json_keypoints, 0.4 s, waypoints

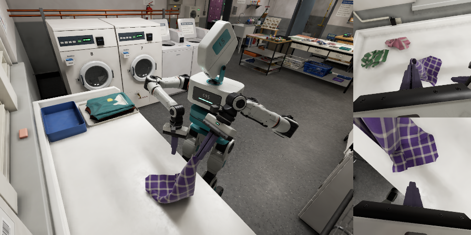R 479 28 969, 11 7 -99, 35 -94 -3, 0. L 592 247 1181, 55 -15 -82, -24 -97 1, 3. Base. Camera 1080 484 1731, -66 -50 -57, -63 77 6
{"right": {"points": [465.2, 19.1, 1088.3, 475.5, 37.4, 969.7, 482.4, 18.7, 969.1]}, "left": {"points": [525.5, 264.4, 1279.1, 589.2, 235.8, 1180.8, 594.7, 257.7, 1180.6]}, "base": [0.0, 0.0, 0.000]}

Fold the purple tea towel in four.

{"right": {"points": [473.7, 29.3, 1078.5, 480.2, 54.2, 959.8, 490.9, 18.8, 958.8]}, "left": {"points": [525.5, 264.7, 1279.3, 589.1, 235.4, 1181.1, 594.9, 258.7, 1180.9]}}
